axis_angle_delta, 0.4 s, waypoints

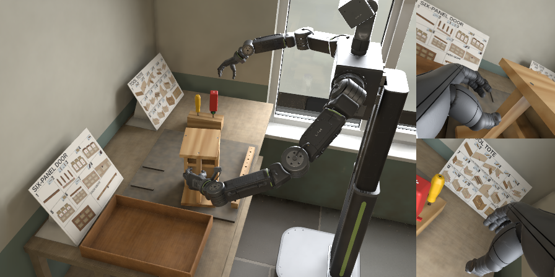R 661 -416 1072, 5 6 -100, 100 0 5, 62, tips 12 2 104, 18 77 105, 4 77 105, -10 77 102, -23 78 91. L 584 391 1061, 17 -93 -34, -98 -18 0, 35, tips 13 -15 104, 20 -62 105, 5 -63 105, -8 -34 55, -18 -33 50. Base. Camera 208 1597 2134, 21 -78 -58, -96 -27 2

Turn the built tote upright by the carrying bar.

right position: 0.0 -0.1 -6.5; gripper: 6.2; thumb: 0.0 0.0 0.0; index: 0.0 0.0 0.0; middle: 0.0 0.0 0.0; ring: 0.0 0.0 0.0; little: -0.1 0.0 0.0
left position: 0.0 -0.1 -6.4; rotation: 0.92 -0.36 0.15 0.1; gripper: 3.4; thumb: 0.0 0.0 0.0; index: 0.0 0.0 0.0; middle: 0.0 0.0 0.1; ring: 0.0 0.0 0.0; little: 0.0 0.0 0.0
base: 0.0 0.0 0.0
